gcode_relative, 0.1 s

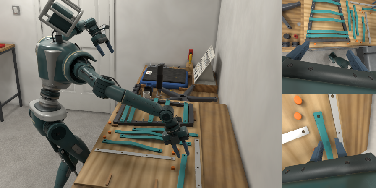R 249 -821 878, 27 -31 -91, 61 -67 41, 34. L 323 -36 1160, 26 -54 -80, -86 -51 7, 110. Base. Camera -603 -1615 1641, 56 74 -38, 80 -60 3

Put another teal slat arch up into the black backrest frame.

T1 G91 G1 X-6.0 Y-6.4 Z-8.1
